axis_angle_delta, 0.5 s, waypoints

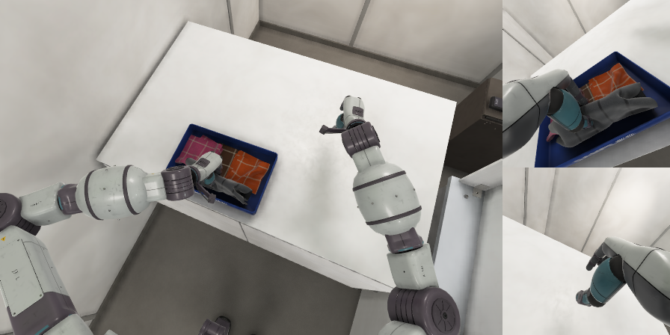R 1012 -7 963, 24 20 -95, 96 7 26, 37, tips 21 18 153, 22 98 155, 8 54 93. L 646 311 886, 0 0 -100, -100 -7 0, 12, tips 18 -35 154, 30 -66 156, 7 -69 158. Base. Camera 419 6 1847, 30 20 -93, 45 -89 -4

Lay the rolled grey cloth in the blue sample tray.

right position: 0.0 0.0 0.0; gripper: 3.7; thumb: 0.0 0.0 0.0; index: 0.0 0.0 0.0; middle: 0.0 0.0 -0.1
left position: -2.3 -0.1 -1.5; rotation: -0.09 0.99 -0.09 0.3; gripper: 0.0; thumb: 0.8 -4.1 -1.5; index: -0.1 2.7 -1.2; middle: 0.0 1.8 -1.0
base: 0.0 0.0 0.0
